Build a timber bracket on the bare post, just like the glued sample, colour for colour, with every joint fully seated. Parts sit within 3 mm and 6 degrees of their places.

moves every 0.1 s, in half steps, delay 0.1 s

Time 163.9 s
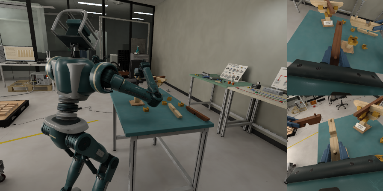C518 R495574596478555581596500527024e524586492 L442575627577560521527499404024e354600603

B498492508
B499494506
B499495504
hold
hold
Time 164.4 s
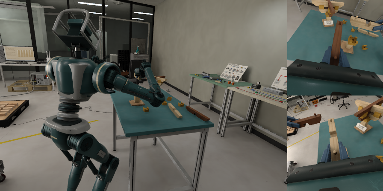C518 R495574596476555580596499530024e527586493 L441575625576560523529499404024e355600598

hold
R500522500
R500548497
R500576497
R500588497
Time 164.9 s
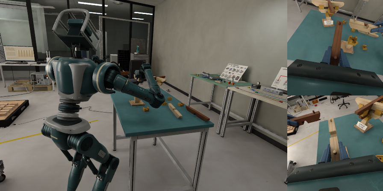C518 R495581596476554580596499529024e526590489 L441575625576560523529499404024e355600598

R498582499
R498562499
R501538498
R501518498
hold
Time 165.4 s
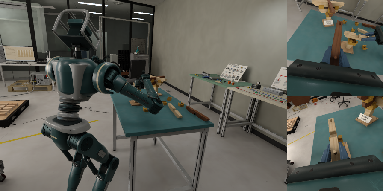C518 R495597595476554580596499530024e524595483 L441575625576560523529499404024e355600598

hold
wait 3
R500502500
R502506501
R502508501499500502500
R502510501
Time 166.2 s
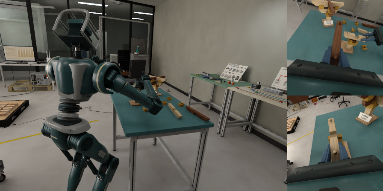C518 R495598595475555580596500529024e524595483 L441575625576560523529499404024e355600598

R500510500
R500510500
R500510500
R500510500
R500510500
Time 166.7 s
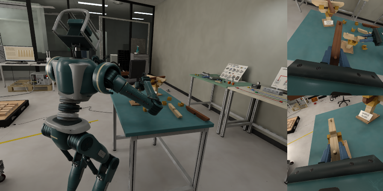C518 R495601595475555580596500530024e523596483 L441575625576560523529499404024e355600598

R500510500
R500510500
R500510500
R500508500
hold
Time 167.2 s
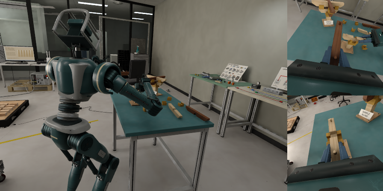C518 R495603596475554580596500529024e523597482 L441575625576560523529500404024e355600598

hold
R500504500498500499515
hold
hold
hold
hold
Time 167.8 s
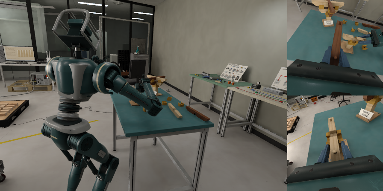C518 R495604596476555580596500529039e523597482 L441575625576560523529499404024e355600598

hold
R501488496 L509500494
R503468490 L526500485
R511452488 L549504475
R526446489500502500500 L568510466
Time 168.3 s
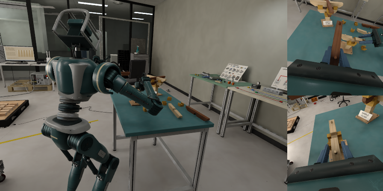C518 R496598594476555580596500529039e524594482 L447575622576560523529499404024e359600599

R550450497499504502526 L580518457
R579458505499510502500 L585524454e562510484
R597462511498514499500 L585532454e562516477
R606464512498514499500 L584540455
R608466514498514499500 L580546457
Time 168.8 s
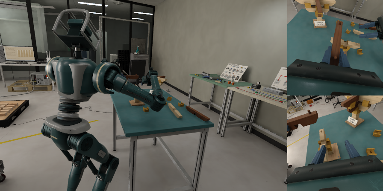C518 R517587595483556581598500521065e528587483 L469582610576560523530500404024e374603594

R608466514498514499500 L575550461
R605466514498514499500 L563546467
R603468513498514499500 L548536473
R592472512498514499500 L530524483
R573476510500512500500 L516514489
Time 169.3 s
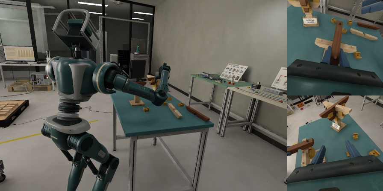C518 R544578598493557582600500509065e530581490 L484593602576560523530500404024e382606588

R548484506500508500500 L505506496
R526492502
R510496503
hold
R500500500
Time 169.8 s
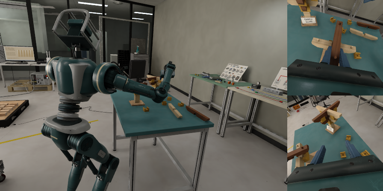C518 R551576599496557582600500505065e530579493 L484594602577560523529499404024e383606588

hold
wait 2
L500512500
L498524499502500501500
L498526499
L499518502
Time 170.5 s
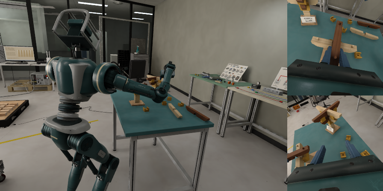C518 R551576599496557582600500505065e530579492 L484596602576560523529500404024e382607587

hold
L500504500
hold
hold
hold
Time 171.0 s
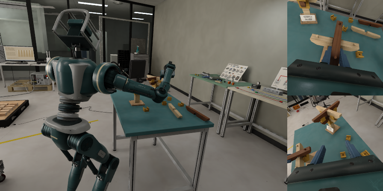C518 R551576599496557582600500505065e530579492 L484599602576560524529500404024e381608587

L501502498
L501508498501500498500
L500512500
L500512500
L500510500
L500510500
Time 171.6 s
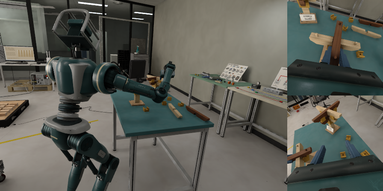C518 R551576599496557582600500505065e530579492 L484601601577560524529501404024e380609586

L499514502
L500512500
L500510500
L500508500
L500506500
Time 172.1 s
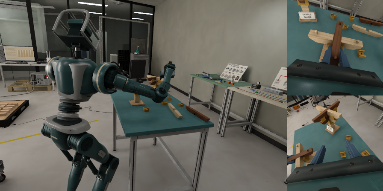C518 R551576599496557582600500505065e530579492 L484604601577560524529501404024e378610585

hold
hold
L500504500499500502515
hold
hold
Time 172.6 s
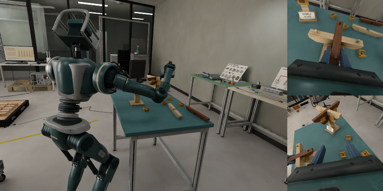C518 R551576599496557582600500505065e530579492 L484605601576560524530500404037e378611585

hold
R502512501 L500488500
R502532504 L500468500
R505558506 L496444505e519480512
R507576510 L488428509
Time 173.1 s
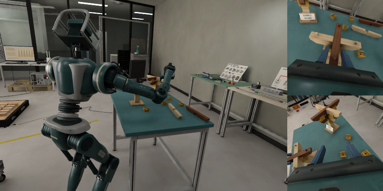C518 R552582600496557582600500505065e529581492 L484598602576560524530500404039e380608587

R509588512503500500500 L473426522500502500528
R509594512 L454432541
R510596510 L438448556499502502500
R509596512502500501500 L429462564
R509594512 L424474568500502503500e448486526
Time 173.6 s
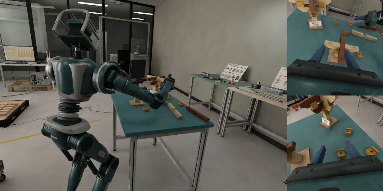C518 R554607603496556583600500505065e525591491 L471583613576561523528500404067e375601595

R507588510503500500500 L423478569500504503500e447488520
R507576508 L424482568498504503500
R505560506 L427482567
R504538505 L435484559499502502500
R503520502500500500500 L448486546
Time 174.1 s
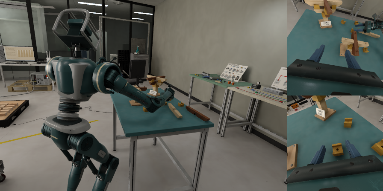C518 R556625605496555584600500505065e521597494 L452578631576562520525500403067e361597600

R502508501 L466490529
R500502500 L482496517
L492498507
hold
L500500500
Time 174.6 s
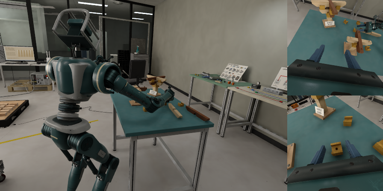C518 R556626605495555584600500505065e521597495 L447576635576562520525500403067e358595601

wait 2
R500512507500500500487
R500524513500502500500
R499528514
R499522512
R498518509
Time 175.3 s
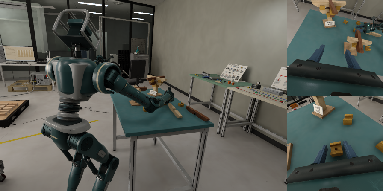C518 R556630607496555584600500505052e519598497 L447576635576562520525500403067e358595601

R501516506
R500510503
hold
hold
R500500500500500500460
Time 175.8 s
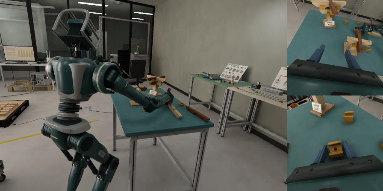C518 R556633608496555584600500505052e518599499 L447576635576562520525500403067e358595601

R500500500500500500460
R500500500500500500460
R500500500500500500462
hold
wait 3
R500478500
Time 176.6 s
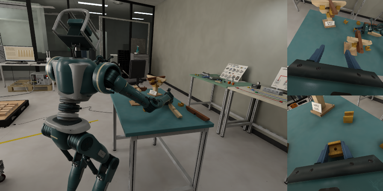C518 R556634608496555584600500505038e518599499 L447576635576562520525500403067e358595601

R497452500
R490424497e515486484
R476410495500498500500e518482479
R460404493500494500500
R444410491500492500500
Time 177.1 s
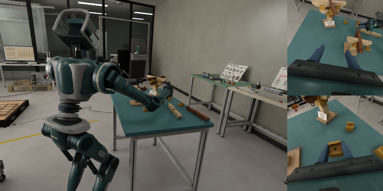C518 R551614608495555584600500506038e523594495 L447576635576562520525500403067e358595602

R433426489500492500500
R431442488502492501500
R440460490502492501500
R450470493500494500500
R442470491499494502500
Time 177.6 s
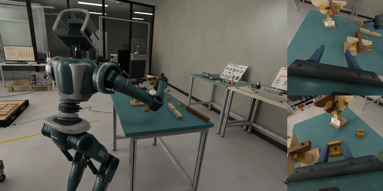C518 R535600605490554583599500512038e525591490 L447576635576562520525500403067e358595602

R428464489500492500500
R414462485500490500500
R402464484500490500500
R395468483500490500500
R396474484500490500500
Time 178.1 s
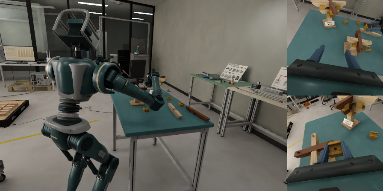C518 R512590601484555582598500520038e526590488 L447576635576562520525500403067e358595602

R414480488500492500500
R431488488500492500500
R439492491499492502500
R438496493499494502500
R422498497500494500500
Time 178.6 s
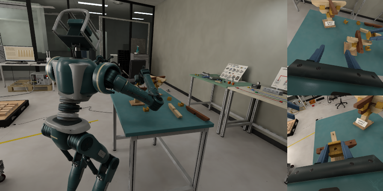C518 R492587599478555581596500526038e524592492 L447576635576562520525500403067e358595602

R414504501500494500500
R426514512500494500500
R450522520
R477518518
R493510510
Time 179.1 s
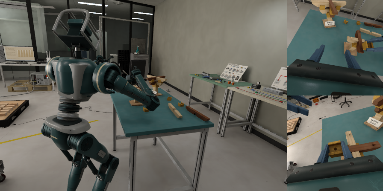C518 R476590602475555580595500530038e520596500 L447576635576562520525500403067e358595602

hold
hold
R500500500
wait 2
R500502500
R499504502502500501500
R499508502
R500510500502500501500
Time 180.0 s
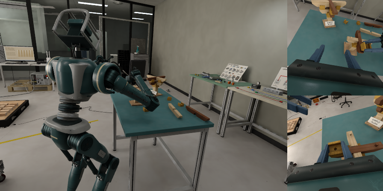C518 R476591602475554580595500530038e519597499 L447576635576562520525500403067e358595602

R500510500
R500510500
R500510500
R503512500
R503512500
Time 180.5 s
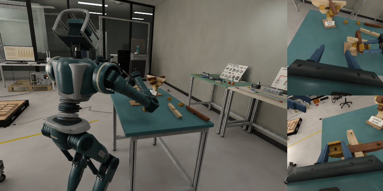C518 R476594602475554580595500530038e519598498 L447576635576562520525500403067e358595602

R500510500
R499506502
R500504500
R500502500
hold
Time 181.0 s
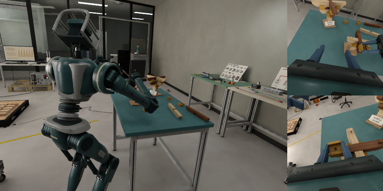C518 R476596602475554580595500530038e519599497 L447576635576562520525500403067e358595602

hold
hold
R500502500500500500515
hold
R500500500
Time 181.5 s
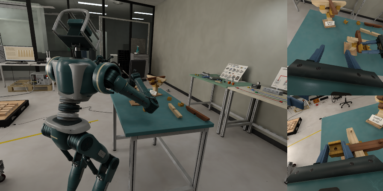C518 R476596602475554580595500530045e519599497 L447576635576562520525500403067e358595602

hold
R503490492
R508478476
R517468458
R528466443
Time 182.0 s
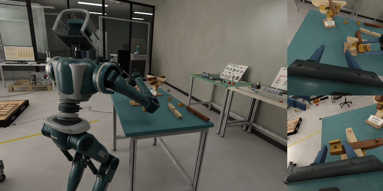C518 R477593599475554580595500530053e520598496 L447576635576562520525500403067e358595602

R545480434497498500513
R561502429496496499500
R571522429494496498500
R576534432494496498500
R577542435492496497500
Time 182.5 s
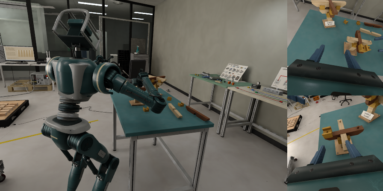C518 R492592581473557578595500532066e527589474 L447576635576562519525500403067e358595602

R575548437492496497500
R570558440494496498500
R563572447494496498500
R551584459
R537590471497498498500
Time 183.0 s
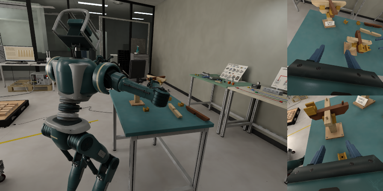C518 R510608565472561574594500535066e527570451 L447576635576562520525500403067e358595601

R522586481
R509572492498498499500
R502550497
R500526500
R500510500
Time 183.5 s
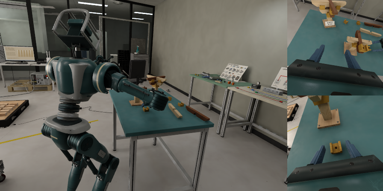C518 R514626562471562573593500537066e525575449 L447576635576562520525500403067e358595602

hold
hold
hold
R496514509500500500487
R491528516
R491532516
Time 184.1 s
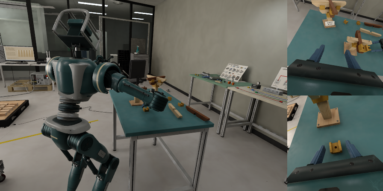C518 R513629563471562573593500537061e524580450 L447576635576562520525500403067e358595602

R494524511
R496514505
R500506503
hold
R500500500498502499460
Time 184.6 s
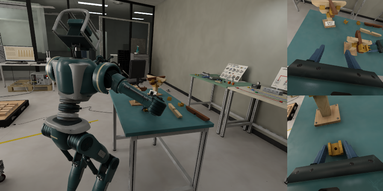C518 R512633565472563573593500537053e523584452 L447576635576562520525500403067e358595602

R500500500498502499460
R500500500500500500460
R500502500500500500460
R500500500499500502490
R498500499499500502490
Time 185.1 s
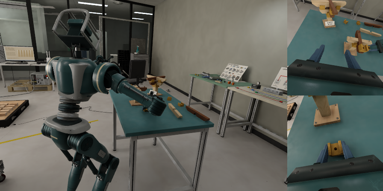C518 R512633565472563573593500536040e524583452 L447576635576562520525500403067e358595602

R500502500500500500490
hold
hold
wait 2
R500480500
R500456500
